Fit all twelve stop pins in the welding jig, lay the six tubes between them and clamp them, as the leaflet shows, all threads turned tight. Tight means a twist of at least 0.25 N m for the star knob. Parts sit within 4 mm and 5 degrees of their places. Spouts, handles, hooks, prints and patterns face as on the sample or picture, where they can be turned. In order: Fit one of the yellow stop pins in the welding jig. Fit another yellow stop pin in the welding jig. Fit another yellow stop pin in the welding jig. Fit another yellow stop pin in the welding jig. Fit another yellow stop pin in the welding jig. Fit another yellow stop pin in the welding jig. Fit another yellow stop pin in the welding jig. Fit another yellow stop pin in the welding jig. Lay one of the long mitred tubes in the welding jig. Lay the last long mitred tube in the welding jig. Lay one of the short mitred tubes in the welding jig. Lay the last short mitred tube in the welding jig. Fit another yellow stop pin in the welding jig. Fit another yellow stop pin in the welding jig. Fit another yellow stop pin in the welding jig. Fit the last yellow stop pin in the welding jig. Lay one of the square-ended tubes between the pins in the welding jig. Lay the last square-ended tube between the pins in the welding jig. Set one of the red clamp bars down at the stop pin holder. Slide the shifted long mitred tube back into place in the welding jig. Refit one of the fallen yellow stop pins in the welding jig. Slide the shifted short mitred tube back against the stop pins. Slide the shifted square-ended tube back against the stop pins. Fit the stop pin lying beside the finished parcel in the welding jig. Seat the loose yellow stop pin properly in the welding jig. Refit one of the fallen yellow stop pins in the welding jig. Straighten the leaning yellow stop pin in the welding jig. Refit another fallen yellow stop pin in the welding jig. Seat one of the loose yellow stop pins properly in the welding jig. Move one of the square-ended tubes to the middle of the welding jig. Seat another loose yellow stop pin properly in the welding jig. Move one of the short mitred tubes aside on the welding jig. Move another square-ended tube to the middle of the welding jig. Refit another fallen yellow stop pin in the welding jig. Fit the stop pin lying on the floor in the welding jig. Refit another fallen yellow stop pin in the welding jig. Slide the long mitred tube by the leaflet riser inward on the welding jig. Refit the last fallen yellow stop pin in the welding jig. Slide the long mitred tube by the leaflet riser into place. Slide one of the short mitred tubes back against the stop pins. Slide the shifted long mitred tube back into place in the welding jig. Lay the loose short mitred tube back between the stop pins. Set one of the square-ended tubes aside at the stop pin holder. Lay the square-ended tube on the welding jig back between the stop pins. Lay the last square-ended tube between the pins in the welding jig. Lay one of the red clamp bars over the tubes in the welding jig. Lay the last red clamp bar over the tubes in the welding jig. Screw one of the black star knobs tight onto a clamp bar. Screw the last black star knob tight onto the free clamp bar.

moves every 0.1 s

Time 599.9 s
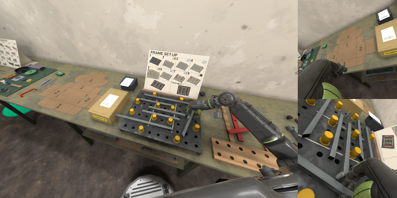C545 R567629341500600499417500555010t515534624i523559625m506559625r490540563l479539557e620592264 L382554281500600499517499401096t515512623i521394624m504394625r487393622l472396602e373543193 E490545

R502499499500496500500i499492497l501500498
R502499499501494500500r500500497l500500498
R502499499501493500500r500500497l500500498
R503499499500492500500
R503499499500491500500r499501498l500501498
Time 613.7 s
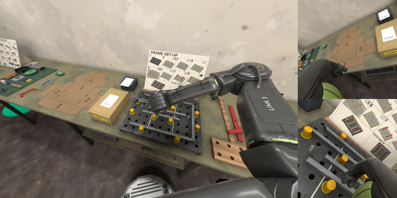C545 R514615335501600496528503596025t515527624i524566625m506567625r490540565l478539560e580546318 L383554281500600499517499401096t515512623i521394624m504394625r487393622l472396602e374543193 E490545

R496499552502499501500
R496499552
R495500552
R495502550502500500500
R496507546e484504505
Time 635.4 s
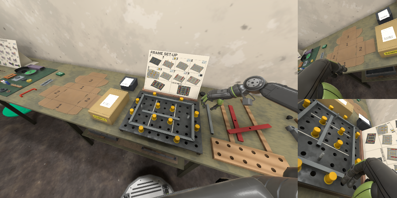C545 R587612345498600500417499556025t515527624i524567625m506567625r490540566l479539560e630554263 L382554281500600499517499401096t515512623i521394624m504394625r487393622l472396602e373544194 E490545

R465498499500519500500
R466499499499518500500
R465499499500519500500
R465500500500519500500
R465500499500519500500
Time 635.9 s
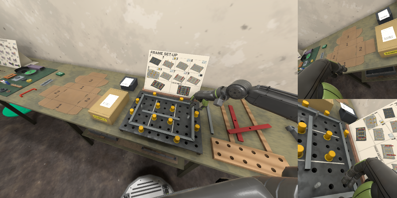C545 R570612345499600500438499578025t515527624i524567625m506567625r490540566l479539560e629553267 L382554281500600499517499401096t515512623i521394624m504394625r487393622l472396602e373544194 E490545

R466499499500519500500e492494522
R466499499500519500500e488491528
R466499500500519500500e486490533
R466499500500520500500
R465499500500520500500
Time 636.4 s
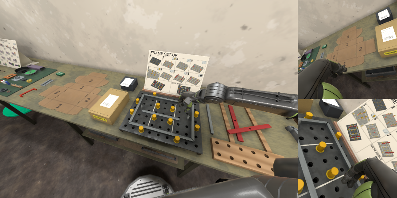C545 R550612344500600500471500596025t515527624i524567625m506567625r490540566l479539560e623550283 L382554281500600499517499401096t515512623i521394624m504394625r487393622l472396602e373543193 E490545

R466500500500519500500
R466500499500519501500
R466499499500519501500e461493541
R465499499500519500500
R466499499499519500500
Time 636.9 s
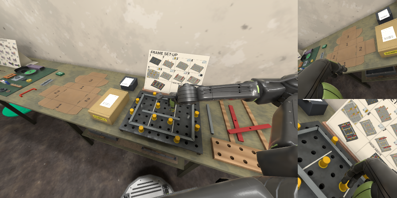C545 R531612344500600500506500600025t515527624i524567625m506567625r490540566l479539560e604546305 L382553281500600499517499401096t515512623i521394624m504394625r487393622l472396602e373544194 E490545

R468505498499517500500
R473516498499515500500
R481521499500511500500
R492520500e481509509
R500514500
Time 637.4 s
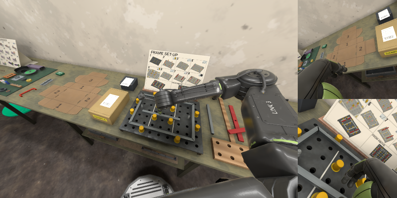C545 R519619343501600499529501596025t515527624i524567625m506567625r490540566l479539560e586550316 L382554281500600499517499401096t515512623i521394624m504394625r487393622l472396602e374543193 E490545

R502506499
hold
hold
hold
R501499500500501500500
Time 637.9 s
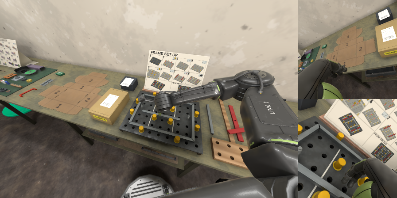C545 R519621343500600499528501596025t515527624i524567625m506567625r490540566l479539560e586551317 L382554281500600499517499401096t515512623i521394624m504394625r487393622l472396602e374543193 E490545

R501500500
R501504499
R501508499
R502511499
R502513499
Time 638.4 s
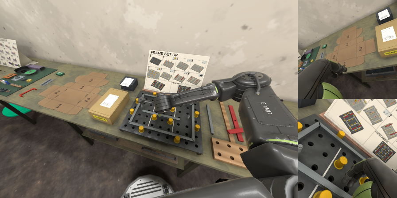C545 R519625343501600499529501596025t515527624i524567625m506567625r490540566l479539560e585553317 L382554281500600499517499401096t515512623i521394624m504394625r487393622l472396602e374543193 E490545

R501513499
R501511499
R501506500
hold
hold
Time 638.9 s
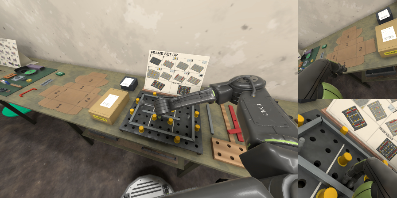C545 R519629344501600499529501596025t515527624i524567625m506567625r490540566l479539560e585556317 L382554281500600499517499401096t515512623i521394624m504394625r487393622l472396602e374543193 E490545

hold
hold
hold
R502498499
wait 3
Rt500504500i500495500m500495500
hold
Ri500494500
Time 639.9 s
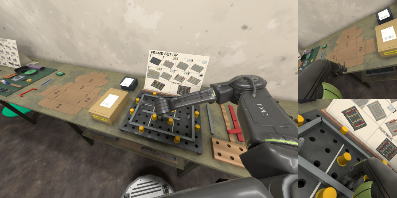C545 R519629343500600499529501596019t515529624i524563626m506563625r490540566l479539560e585556317 L382554281500600499517499401096t515512623i521394624m504394625r487393622l472396602e374543193 E490545

Rt500503500i500494500m500495500
Rt500503500i500494500m500495500
Ri500499500m500495500
Rt500499500i500498499m501500500
Rt500506498i499496498m500498498r500500499
Rt501513496i499492498m500495497r500500497l500500498
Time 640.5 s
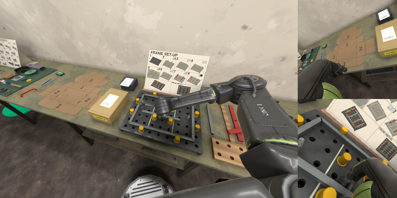C545 R519629343500600499529501596013t515530624i524559626m506559626r490540566l479539560e585556317 L382554281500600499517499401096t515512623i521394624m504394625r487393622l472396602e374543193 E490545

Rt501518494i498491497m499492496l501500497
R501495500r500500497
R501487500r500500497l501501497
R501478500t502516495m500493497r500500497
R502472501r500500497l500500498e505483498
